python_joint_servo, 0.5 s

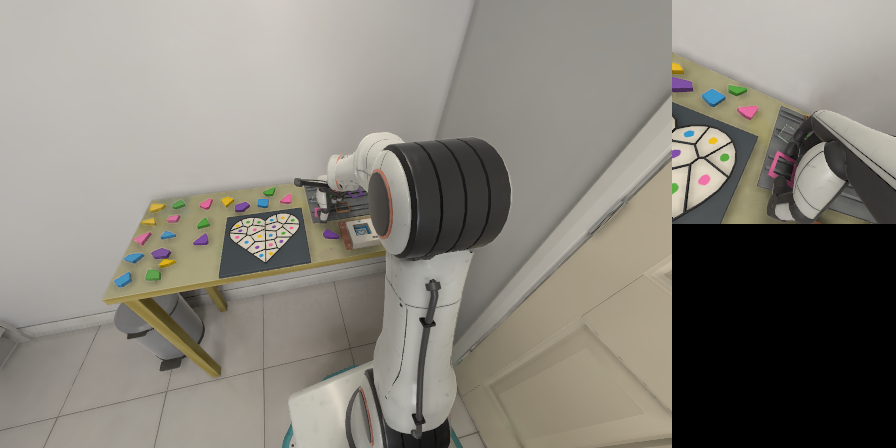R joints 10 10 114 9 21 -8, 664 -52 13, 5 17 -98, 96 -27 1, 24, tips 24 35 155, 24 99 157, 9 62 99, -14 58 88, -30 57 79. Torso joints 332. Base. Camera 18 128 603, 68 -25 -69, -34 -94 0
arm.servo_j([0.171, 0.176, 1.990, 0.153, 0.362, -0.135])
arm.gripper.move(0.024)
arm.move_thumb(0.024, 0.035, 0.155)
arm.move_index(0.024, 0.099, 0.157)
arm.move_middle(0.009, 0.062, 0.099)
arm.move_ring(-0.014, 0.058, 0.088)
arm.move_little(-0.030, 0.057, 0.079)
torso.move(0.332)
base.move(0.000, 0.000, 0.000)

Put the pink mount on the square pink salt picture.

arm.servo_j([0.198, 0.132, 1.986, 0.163, 0.427, -0.201])
arm.gripper.move(0.021)
arm.move_thumb(0.024, 0.036, 0.154)
arm.move_index(0.023, 0.096, 0.156)
arm.move_middle(0.009, 0.063, 0.097)
arm.move_ring(-0.014, 0.058, 0.086)
arm.move_little(-0.030, 0.057, 0.078)
